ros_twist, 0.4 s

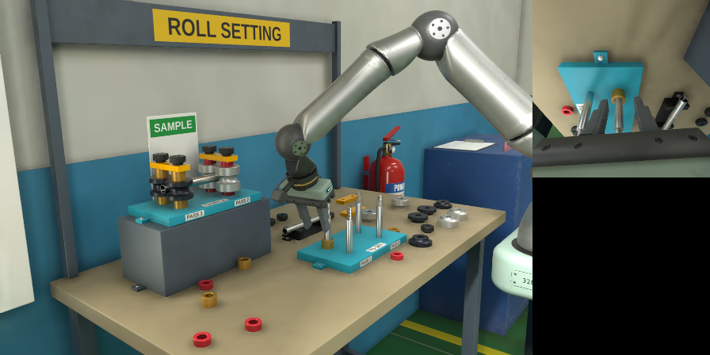R 278 -442 938, -40 -4 -91, 10 -100 0, 39. Base. Camera 1135 193 1272, -72 -66 -20, -67 74 -3

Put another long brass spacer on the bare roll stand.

twist: {linear: {x: 0.259, y: -0.020, z: 0.027}, angular: {x: 0.02, y: -0.05, z: 0.78}}
gripper: {position: 0.042}
cmd_vel: {linear: {x: 0.000, y: 0.000}, angular: {z: 0.000}}
